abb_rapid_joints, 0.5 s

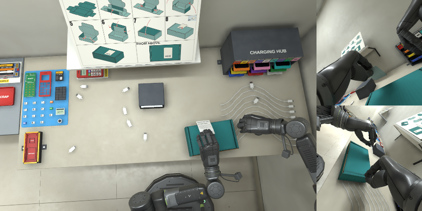R joints 50 57 -49 84 112 -68 -65, 477 -268 937, 4 20 -98, 23 95 21, 0, tips 14 39 123, 21 48 125, 4 49 124, -13 51 121, -28 53 109. L joints 32 -4 -76 90 -67 -84 80, 470 -109 970, 87 8 -49, -49 -4 -87, 0, tips 15 -40 124, 21 -51 126, 4 -52 125, -12 -46 121, -28 -48 109. Torso joints 336. Base. Camera 373 105 1984, 22 -1 -98, -5 -100 0
T_ROB_R: MoveAbsJ [49.6,57.0,-48.9,84.4,112.0,-68.1,-65.1], vmax, fine, tool0;
T_ROB_R: g_MoveTo 0.0;
T_ROB_R: Set_thumb [13.8,38.6,123.1];
T_ROB_R: Set_index [21.3,48.0,124.8];
T_ROB_R: Set_middle [4.2,49.4,124.3];
T_ROB_R: Set_ring [-12.7,51.0,121.4];
T_ROB_R: Set_little [-27.6,53.1,109.4];
T_ROB_L: MoveAbsJ [31.6,-3.9,-76.1,89.8,-67.2,-84.0,80.5], vmax, fine, tool0;
T_ROB_L: g_MoveTo 0.0;
T_ROB_L: Set_thumb [14.6,-40.4,123.8];
T_ROB_L: Set_index [21.3,-50.6,125.5];
T_ROB_L: Set_middle [3.7,-52.3,124.8];
T_ROB_L: Set_ring [-12.4,-46.1,120.6];
T_ROB_L: Set_little [-28.0,-48.5,109.3];
Set_torso [336.1];
Set_base [0.0,0.0,0.0];

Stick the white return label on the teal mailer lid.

T_ROB_R: MoveAbsJ [50.3,55.5,-49.5,84.5,110.8,-67.4,-63.8], vmax, fine, tool0;
T_ROB_R: Set_thumb [14.7,42.2,121.9];
T_ROB_R: Set_index [22.1,50.3,124.9];
T_ROB_R: Set_middle [4.2,49.1,123.9];
T_ROB_R: Set_ring [-12.7,51.2,121.1];
T_ROB_R: Set_little [-28.0,52.8,109.4];
T_ROB_L: MoveAbsJ [38.0,-12.8,-87.3,78.5,-59.8,-94.7,86.8], vmax, fine, tool0;
T_ROB_L: Set_thumb [15.7,-51.3,120.2];
T_ROB_L: Set_index [20.4,-42.1,122.1];
T_ROB_L: Set_middle [4.0,-48.6,123.0];
T_ROB_L: Set_ring [-12.6,-46.4,121.1];
T_ROB_L: Set_little [-27.9,-48.5,109.3];
Set_base [0.1,0.1,0.0];
